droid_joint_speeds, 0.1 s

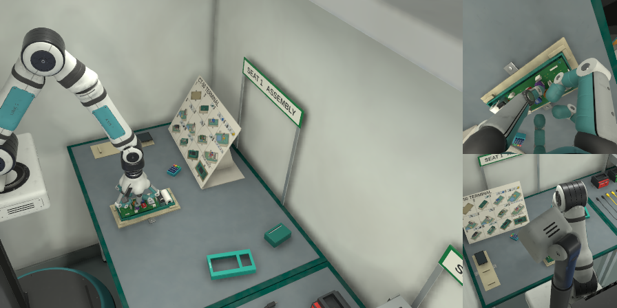R joints 11 27 131 0 23 -102, 439 -74 49, 0 0 -100, 0 100 0, 20, tips 0 0 146, 26 -8 109, 16 22 109, -16 22 109, -26 -8 108. Torso joints 697. Base. Camera 181 -1125 1182, 40 66 -64, 88 -46 7

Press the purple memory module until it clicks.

[-0.13, -0.07, 0.03, -0.51, 0.01, 0.59, 0.83, 0.000, 0.000, 0.000, 0.000, 0.000, 0.000, 0.000, 0.000, 0.000, 0.000, 0.000, 0.000, 0.000, 0.000, 0.000, 0.001, 0.000, 0.000, 0.00]
